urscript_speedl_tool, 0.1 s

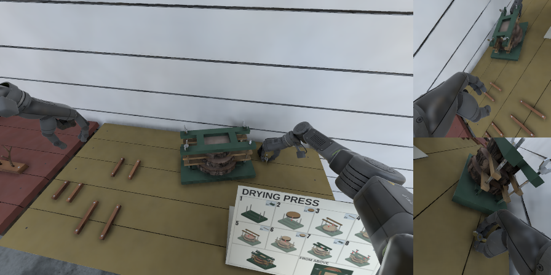R 299 670 482, -1 100 0, -97 -1 24, 17, tips 15 28 124, 24 58 126, 6 61 126, -10 40 66, -22 39 60. L -385 348 313, -11 98 -17, -53 -20 -82, 33, tips 15 -23 124, 24 -70 125, 6 -71 125, -10 -40 66, -22 -39 59. Base. Camera 685, 0 73 68, 100 0 0

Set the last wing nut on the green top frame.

speedl(in_tool([0.000, 0.000, 0.000, 0.00, 0.00, 0.00]), a=5) # right
rq_move(234) # right
set_thumb([0.000, 0.010, 0.000]) # right
set_index([0.000, -0.018, 0.001]) # right
set_middle([0.000, -0.016, 0.000]) # right
set_ring([0.000, 0.000, 0.000]) # right
set_little([0.000, 0.000, 0.000]) # right
speedl(in_tool([0.000, 0.000, 0.000, 0.00, 0.00, 0.00]), a=5) # left
rq_move(168) # left
set_thumb([0.000, 0.000, 0.000]) # left
set_index([0.000, 0.000, 0.000]) # left
set_middle([0.000, 0.000, 0.000]) # left
set_ring([0.000, 0.000, 0.000]) # left
set_little([0.000, 0.000, 0.000]) # left
set_base([0.000, 0.000, 0.00])
